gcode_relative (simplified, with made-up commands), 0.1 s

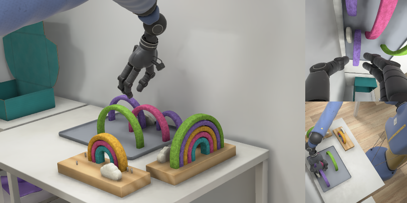R 838 286 943, -19 42 -89, -91 -42 -1, 39, tips 0 -31 176, 15 30 178, -15 30 178. Camera 280 -1357 1389, 34 90 -27, 93 -37 -6

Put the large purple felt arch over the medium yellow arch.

G91 G1 X-1.7 Y4.6 Z-8.9 A0.0 B0.0 C0.0 S39.1
